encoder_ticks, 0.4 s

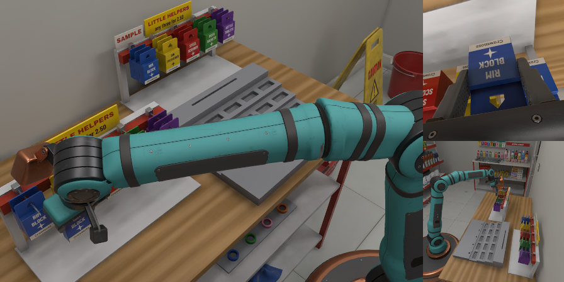R joints -32 11 84 -20 70 56, 752 351 177, 39 -14 -91, 34 94 0, 57. Camera 313 716 854, 28 -68 -68, -91 -40 2
1681,2178,3007,1819,2842,2691,57

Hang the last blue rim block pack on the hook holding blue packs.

1662,2232,2929,1823,2870,2700,55
